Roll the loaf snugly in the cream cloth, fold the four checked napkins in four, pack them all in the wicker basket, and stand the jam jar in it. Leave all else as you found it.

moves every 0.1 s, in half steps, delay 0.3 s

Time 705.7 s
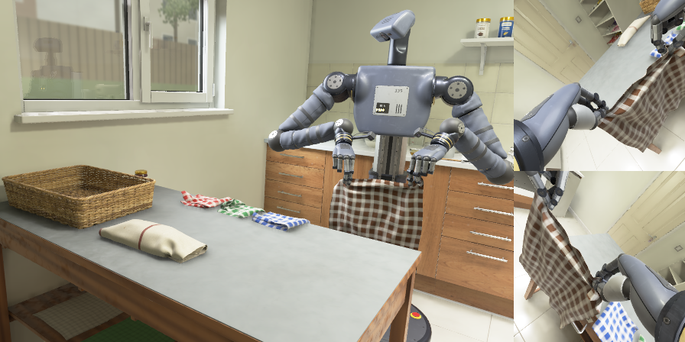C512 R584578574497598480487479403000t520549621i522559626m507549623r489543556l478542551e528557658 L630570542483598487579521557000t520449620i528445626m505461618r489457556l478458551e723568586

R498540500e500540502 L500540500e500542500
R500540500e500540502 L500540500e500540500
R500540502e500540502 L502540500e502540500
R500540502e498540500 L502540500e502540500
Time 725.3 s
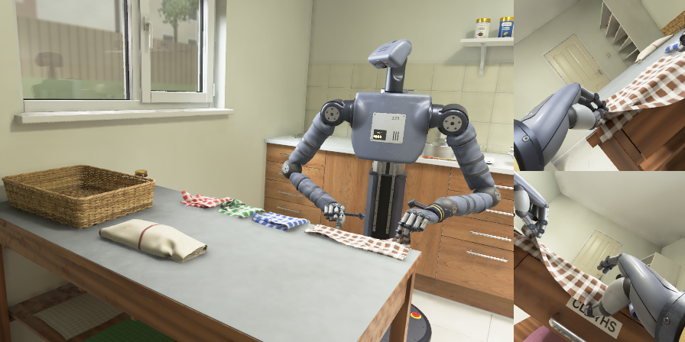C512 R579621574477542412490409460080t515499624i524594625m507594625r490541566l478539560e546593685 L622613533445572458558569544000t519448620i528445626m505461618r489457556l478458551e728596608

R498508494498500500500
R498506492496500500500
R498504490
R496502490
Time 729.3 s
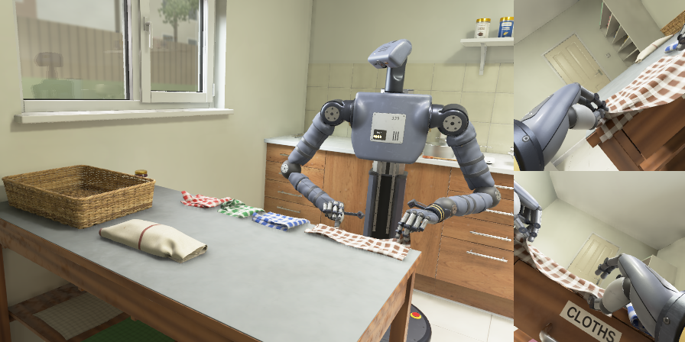C512 R577617573477537410491407464046t515517624i524579625m506579625r490540566l478539559e545592684 L622613533445572458558569544000t519448620i528445626m505461618r489457556l478458551e728596608

R500492506r500500502
hold
hold
hold
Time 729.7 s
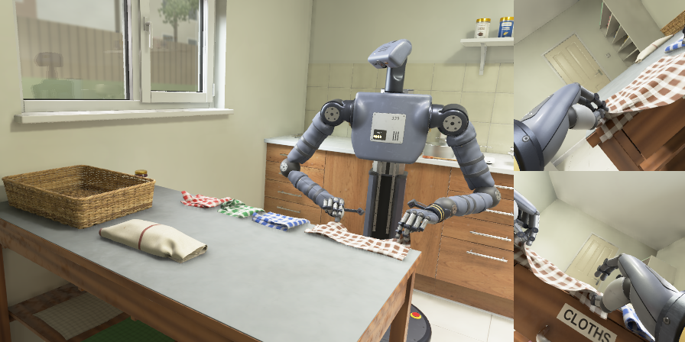C512 R578614575477537410491407464038t515522624i524575625m506575625r490540566l479539560e544591686 L622613533445572458558569544000t519448620i528445626m505461618r489457556l478458551e728596608

hold
hold
hold
hold
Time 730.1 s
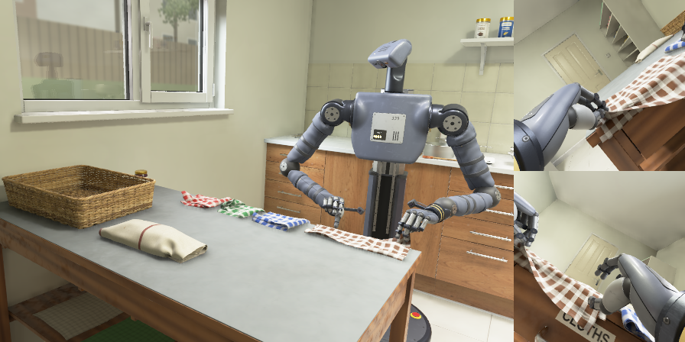C512 R578614576477537410491407464044t515517624i524576625m506577625r490540566l479539560e544591687 L622613533445572458558569544000t519448620i528445626m505461618r489457556l478458551e728596608

hold
hold
hold
hold
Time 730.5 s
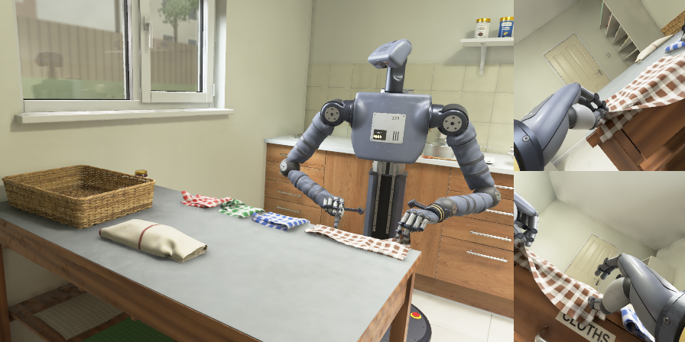C512 R578614576477537410491407464044t515517624i524576625m506577625r490540566l479539560e544591687 L622613533445572458558569544000t519448620i528445626m505461618r489457556l478458551e728596608

hold
hold
R498492496506500500500
R496484490512502498500
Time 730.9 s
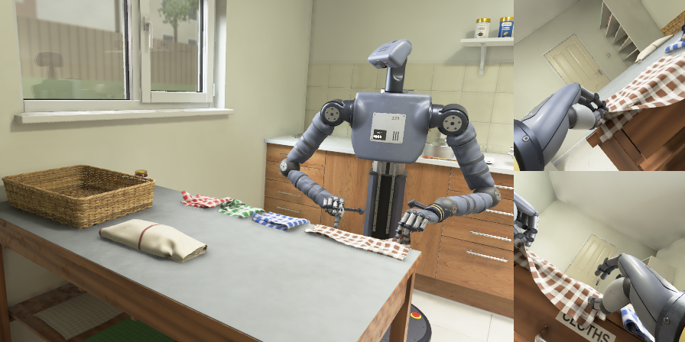C512 R578614576477537410491407464044t515517624i524576625m506577625r490540566l479539560e544591687 L622613533445572458558569544000t519448620i528445626m505461618r489457556l478458551e728596608

R494476482518504496500
R492470478522504494500
R491466476524502493500
R491468476524502493500
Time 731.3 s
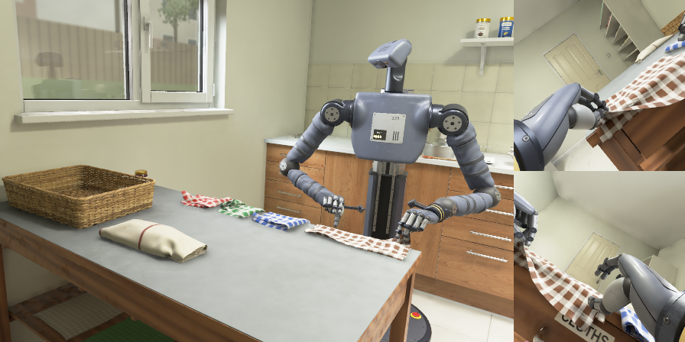C512 R577612575476541412490409460044t515517624i524576625m506577625r490540566l479539560e543590687 L622613533445572458558569544000t519448620i528445626m505461618r489457556l478458551e728596608

R489474472524504493500
R487482468524504493500
R485490460524502491500
R481500456526502491500
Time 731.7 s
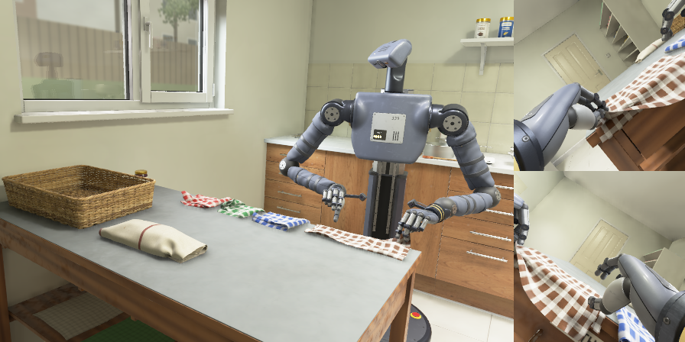C512 R576606570477557421485418446044t515517624i524576625m506577625r490540566l479539560e543590687 L622613533445572458558569544000t519448620i528445626m505461618r489457556l478458551e728596608

R481504454526502491500
R481504454526502491500
R481504454526504491500e483496434
R481504454524504491500e485494432
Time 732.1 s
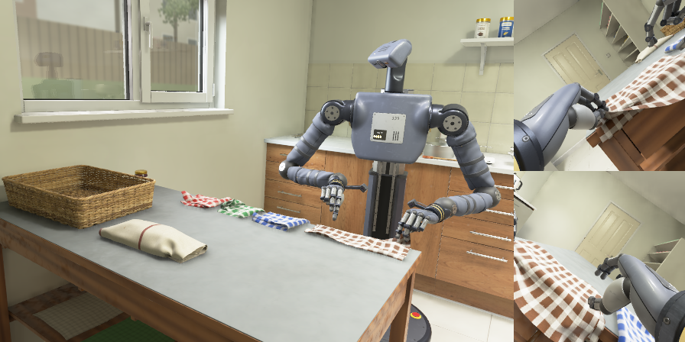C512 R572604562479571433479430432044t515517624i524576625m506577625r490540566l479539560e542592679 L622613533445572458558569544000t519448620i528445626m505461618r489457556l478458551e728596608

R481504454524502491500
R481506456524502491500
R485506464520502494500
R489510474516502496500
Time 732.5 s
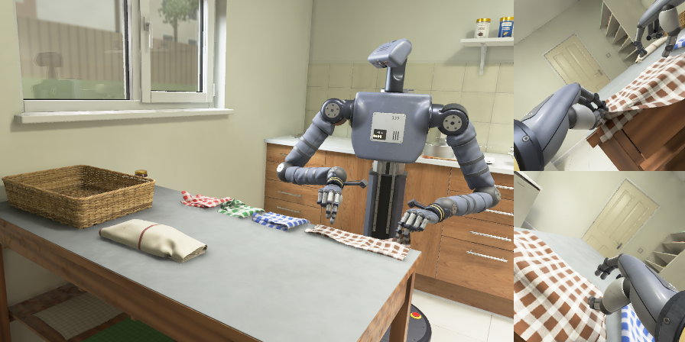C512 R568606553482583448473445421044t515517624i524576625m506577625r490540566l479539560e539592665 L622613533445572458558569544000t519448620i528445626m505461618r489457556l478458551e728596608

R494512484
R496516494
R498518498
R498518500
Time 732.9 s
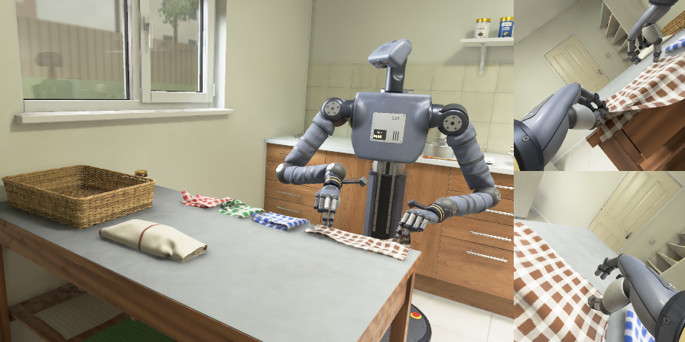C512 R565608545486591461470459414044t515517624i524576625m506577625r490540566l479539560e538591654 L622613533445572458558569544000t519448620i528445626m505461618r489457556l478458551e728596608

R498514498
R500510498
R500504500
hold
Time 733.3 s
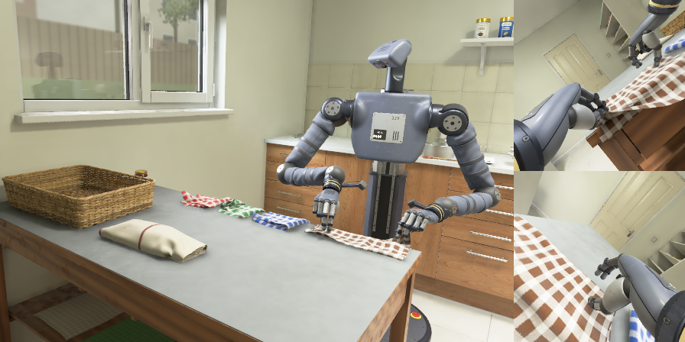C512 R564611544486591462469460414044t515517624i524576625m506577625r490540566l479539560e539591654 L622613533445572458558569544000t519448620i528445626m505461618r489457556l478458551e728596608

hold
Rt500499501
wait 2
R498502496
R494502494t500498500
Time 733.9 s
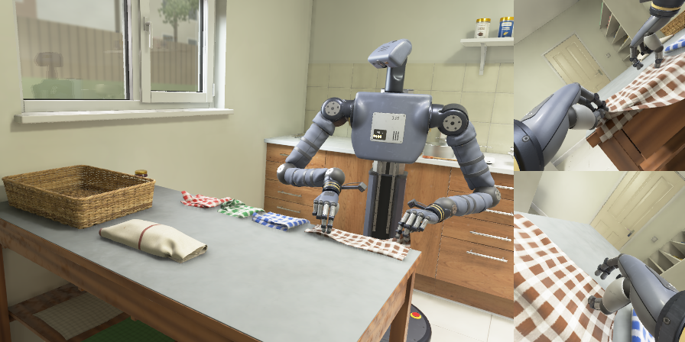C512 R564612544486591462470460414043t515518624i524576625m506577625r490540566l479539560e539591654 L622613533445572458558569544000t519448620i528445626m505461618r489457556l478458551e728596608

R490504492
R488504492
R486504492
R486504490t499499500
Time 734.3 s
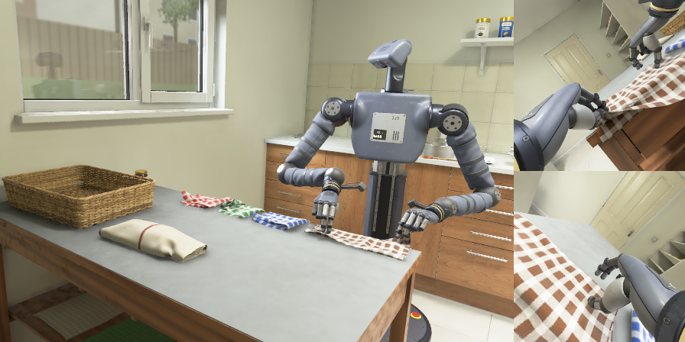C512 R564612544486592462470460414044t515517625i524576625m506577625r490540566l479539560e539591653 L622613533445572458558569544000t519448620i528445626m505461618r489457556l478458551e728596608

R486504490
R486504490t498499500
R484504490
R484504490
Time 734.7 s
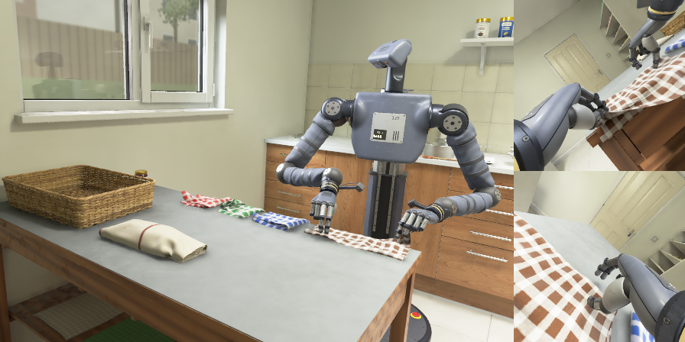C512 R562612542486592462469460414044t516517624i524576625m506577625r490540566l479539560e538591653 L622613533445572458558569544000t519448620i528445626m505461618r489457556l478458551e728596608

R486506490t498499500
R486506490
R486506490
R486506490t497499500
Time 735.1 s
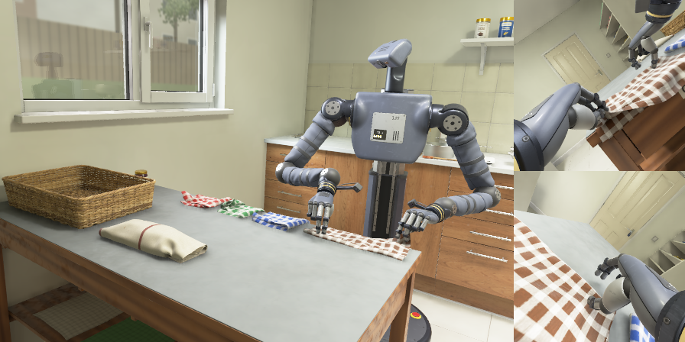C512 R559612540486592462469460414044t516517624i524576625m506577625r490540566l479539560e537590652 L622613533445572458558569544000t519448620i528445626m505461618r489457556l478458551e728596608

R486506492
R488506494
Re494496500
hold
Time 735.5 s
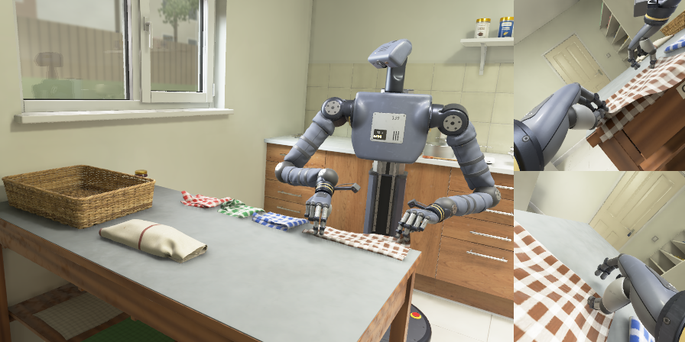C512 R557612539486592462469460414044t515517624i524576625m506577625r490540566l479539560e537589651 L622613533445572458558569544000t519448620i528445626m505460618r489457556l478458551e728596608

hold
hold
hold
hold
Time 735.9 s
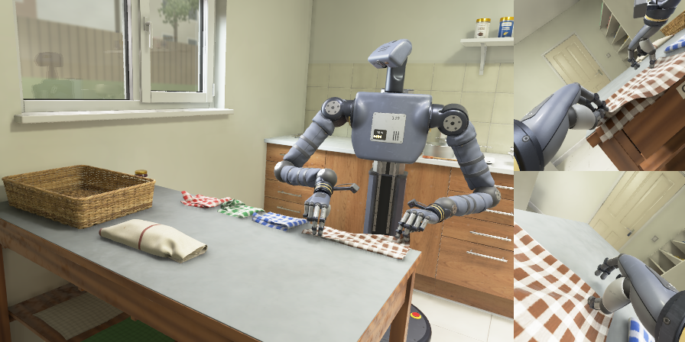C512 R556612538486592462469460414044t515517624i524576625m506577625r490540566l479539560e536588650 L622613533445572458558569544000t519448620i528445626m505460618r489457556l478458551e728596608

hold
R494506496t497499500
R492506494498500500500
R488506492
R486508492
R488508492
R490508494
hold
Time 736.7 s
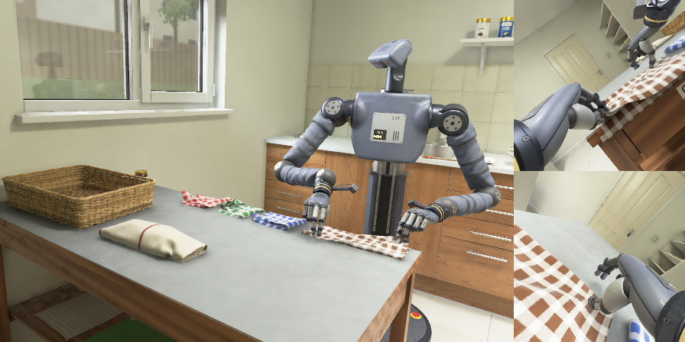C512 R555612537487591461469459414044t515517624i524576625m506577625r490540566l479539560e535588650 L622613533445572458558569544000t519448620i528445626m505460618r489457556l478458551e728596608

hold
hold
hold
R496504498t498498501
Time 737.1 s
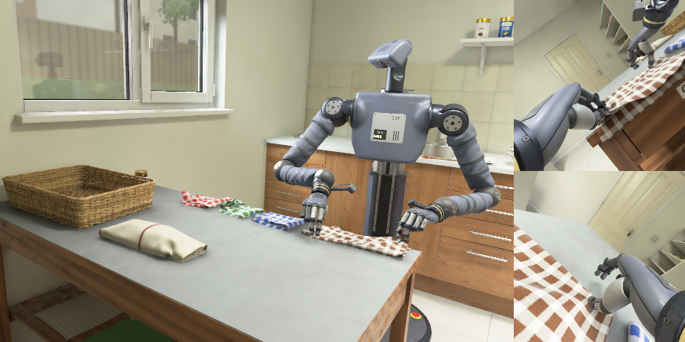C512 R554612536487591462469459414044t515517624i524576625m506577625r490540566l479539560e535588650 L622613533445572458558569544000t519448620i528445626m505460618r489457556l478458551e728596608

R496498498
R496490498
R500482498
R512480494500494502500t500501499
R524484491500486502500t501501499
R536490487500480500500t502501499
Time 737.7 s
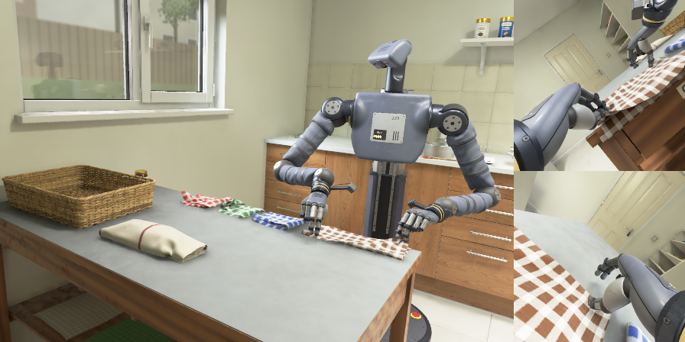C512 R553611536486591462469459414046t513516625i524576625m506577625r490540566l479539560e535588650 L622613533445572458558569544000t519448620i528445626m505461618r489457556l478458551e728596608

R544496483500474500500
R550496481502472500500
R550498481502470500500e487482474
R550496481500470500500e487480472
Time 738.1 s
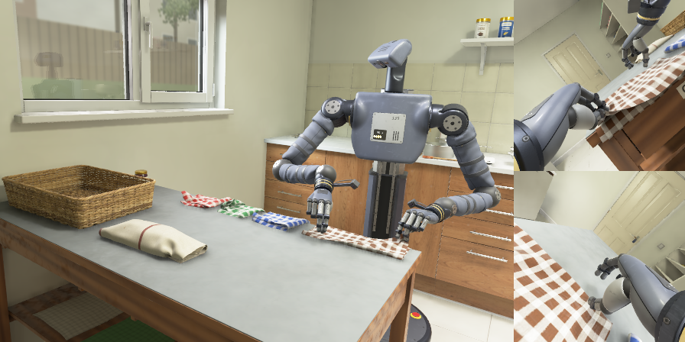C512 R558608534489591461477459412044t514517624i524576625m506577625r490540566l479539560e534586647 L622613533445572458558569544000t519448620i528445626m505461618r489457556l478458551e728596608

R550496481500470500500
R550496481502472498500
R550498481502472498500
R550498481502470500500
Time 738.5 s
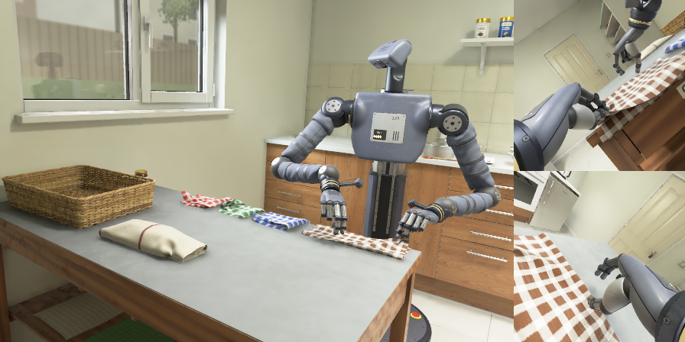C512 R569608530497592460497460408044t515517624i524576625m506577625r490540566l479539560e532583642 L622613533445572458558569544000t519448620i528445626m505461618r489457556l478458551e728596608

R550496481500470500500
R550496481500470500500
R552498481502470500500
R552496481502472500500
